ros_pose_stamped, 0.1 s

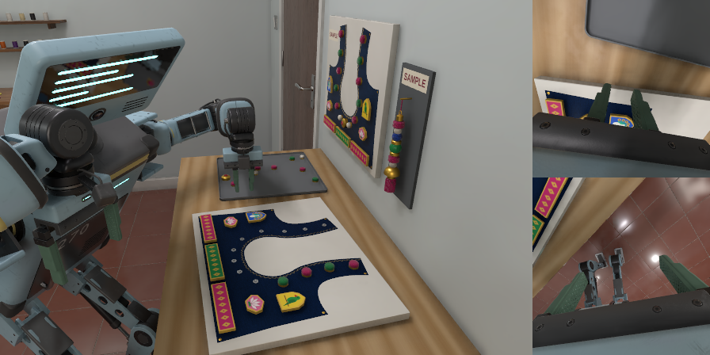R 358 -213 219, 0 0 -100, 0 -100 0, 110. L 381 341 78, 0 0 -100, 87 50 0, 32. Base. Camera 811 -576 590, -33 84 -43, 93 36 -1
right_pose: {position: {x: 0.3575, y: -0.2131, z: 0.2187}, orientation: {x: -1.000, y: 0.000, z: 0.000, w: 0.000}}
right_gripper: {position: 0.1100}
left_pose: {position: {x: 0.3806, y: 0.3406, z: 0.0776}, orientation: {x: 0.502, y: 0.865, z: 0.000, w: 0.002}}
left_gripper: {position: 0.0317}
base: {forward: 0.0000, left: 0.0000, turn_left: 0.000}

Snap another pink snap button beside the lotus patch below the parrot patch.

right_pose: {position: {x: 0.3576, y: -0.2131, z: 0.2185}, orientation: {x: -1.000, y: 0.000, z: 0.000, w: 0.000}}
left_pose: {position: {x: 0.3495, y: 0.3820, z: 0.0736}, orientation: {x: 0.502, y: 0.865, z: 0.000, w: -0.001}}
base: {forward: -0.0001, left: 0.0000, turn_left: 0.000}
